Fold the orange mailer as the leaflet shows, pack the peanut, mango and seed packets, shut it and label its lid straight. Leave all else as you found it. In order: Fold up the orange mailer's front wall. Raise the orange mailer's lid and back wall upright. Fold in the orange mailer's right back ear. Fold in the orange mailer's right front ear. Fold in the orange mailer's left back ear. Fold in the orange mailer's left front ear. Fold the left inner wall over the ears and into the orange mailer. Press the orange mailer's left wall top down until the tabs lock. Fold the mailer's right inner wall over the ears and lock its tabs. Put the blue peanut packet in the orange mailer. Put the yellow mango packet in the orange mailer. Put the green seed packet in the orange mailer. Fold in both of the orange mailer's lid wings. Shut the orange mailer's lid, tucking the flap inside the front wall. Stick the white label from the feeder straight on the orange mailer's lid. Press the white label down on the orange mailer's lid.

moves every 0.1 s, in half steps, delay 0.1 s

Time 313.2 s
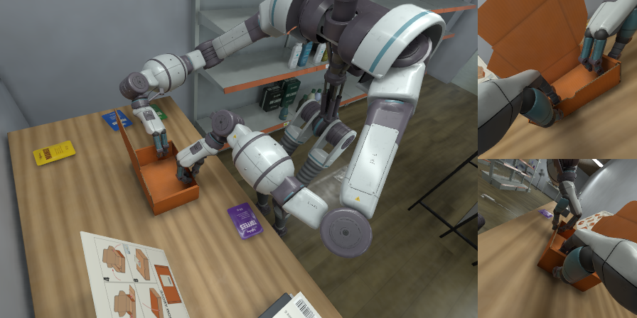C547 R446692424512598481552478417012t521554651i529586654m506587653e482646546 L479685391498600498586502550000t522451652i532434654m506434654e585640322

R506508492517500510500t500499500i500501500m500501500
R506512492520500511500 Li497516493m500506497
R506514492520500511500t500501499i500501500m500502500
R504510493518500512500t501501499i500501500m500502500
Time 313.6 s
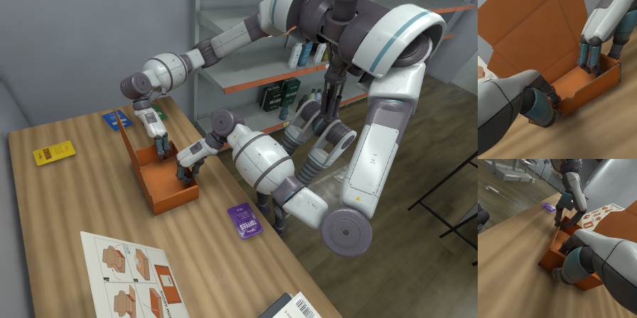C547 R447693423503600494553493415017t521550652i530588654m506588653e478644544 L479685391498600499586502550000t522451652i530434654m505434654e585640322

R506508492518500512500t501501499i500502500 Lt502477491i500518492
R506508492517500510500i500502500
R502506493510500508500m500499500
R501506498505500503500
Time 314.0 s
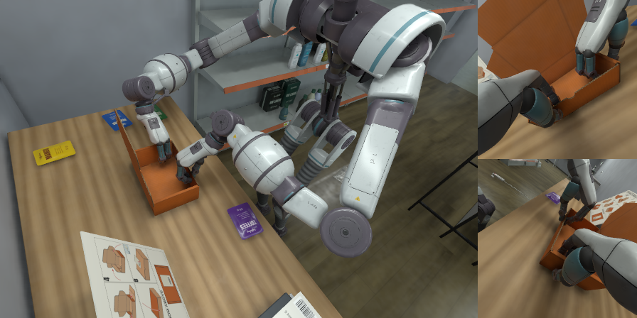C547 R447694422497600505553506415022t521548652i530590654m506590653e476643541 L479685391498600499586502550000t522451652i530434654m505434654e585640322

Rt501505499m500498500
Rt501505498 Li498517493
Rt501506498
R499502498t501507498
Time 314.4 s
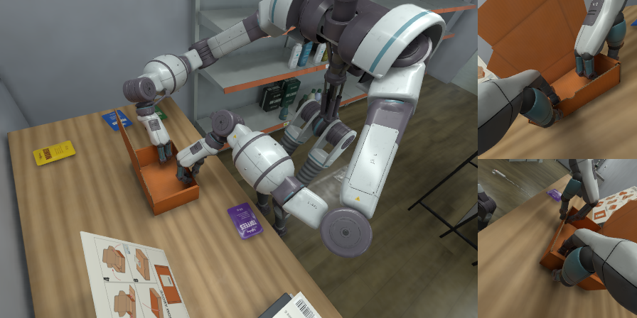C547 R447694422495600507553509416022t521547652i530591654m506589653e476643540 L479685391498600499586502550000t522451652i529434654m505434654e586640322

Rt500496501i500500501m500502502
R498502501495500495500t500495501i500497501m500502501
R497500505488500493500t500495501
R496498507485500491500t501502499i500497499m500498499e507498521
R496498507485500491500t502514496i500491498m500495499
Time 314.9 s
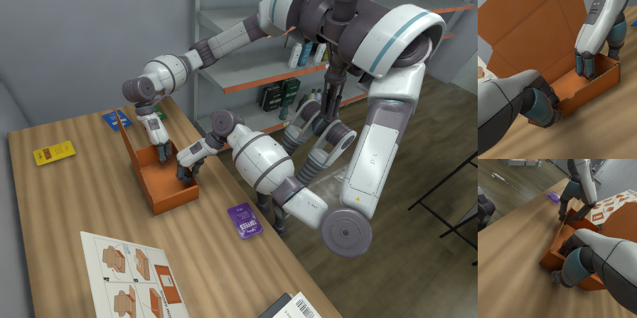C547 R447694422498600503553504415027t521543653i530590655m506591654e477643541 L479685391498600499587502550000t521452652i528434654m505434654e585640322

R495498505485500489500t503524491i500485496m500492498
R495498505485500489500t502522491i500484496m500492498
R495496505487500491500i500484496m500492498
R497496505487500491500
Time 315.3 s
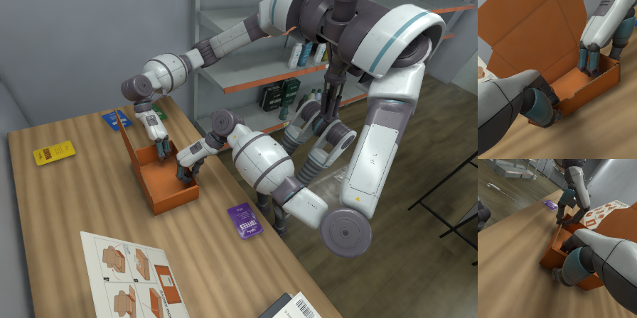C547 R446694423506599491553489416013t522552650i530585654m506586653e479644545 L479685391498600499586502550000t521452652i528434654m505434654e586640322

R497496503485500491500t502517493
R499496502485500491500t502517494i500488497m501495499
R498496501490500494500i500489497
Rt502516494i500490497m500496499
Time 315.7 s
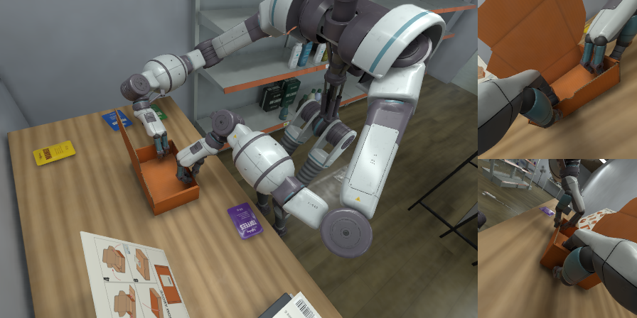C547 R446693424511598481551478417005t522556649i530580653m506581652e482645547 L479685391498600499586503550000t521452652i528434654m505434654e586640322

Ri499488497m500495499 Li501518492
Rt503516493
Rt503517493
Rt503518493i500488496m500495498 Lt501476490i497515493
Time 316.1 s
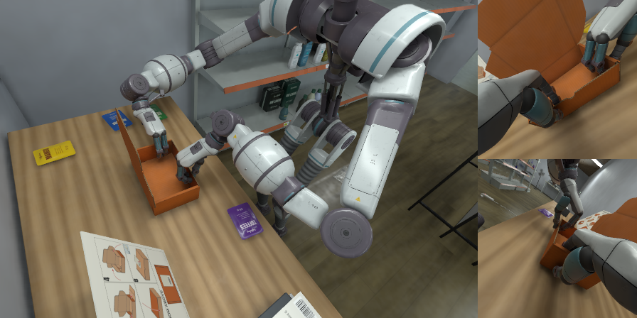C547 R446693424511597481551478417004t522556650i529579654m506581653e482645547 L480685391498600499586503550000t522452652i532435654m505435654e586640322

hold
Rt503519492i500487496
Rt503516493i500489496 Lt501482493i498512495m501504498
Rt502511496i500492497m500497499 Lt501494498i499504498m500501499
Rt502507497i500495498m500498499 Lt500501500i501500500m499500500
Rt501505499i500496499m500499500 Li501500500m500499500
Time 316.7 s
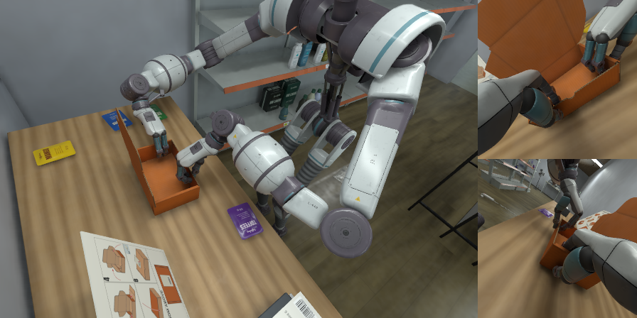C547 R446693424511598481551478417004t522556651i530580654m506581653e482645547 L479685391498600499586503550000t522452652i531434654m505434654e586640322

Rt501504499i500497499 Lt500501500i501499500
R502500499t501502500i500498500m500499500 Lm500499500
Rm500500499 Lt501502500i500497500m500497500
Rm500499499 Lt501507500i500491500m500491500
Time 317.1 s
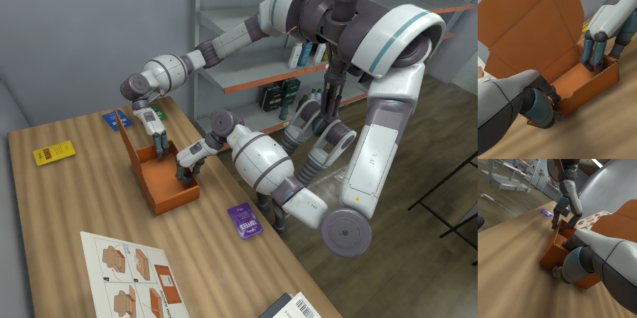C547 R446693423511597481552478417007t522554651i530581654m506582654e482645547 L479686391498600499587502550002t521455653i532432654m505433654e585640322

Rt501502499 Lt500511500i499488500m500488500
Rm500499500 Lt499512500i498488500m500487501
Rt500501500 Li498491501m500491501
Lm501495501
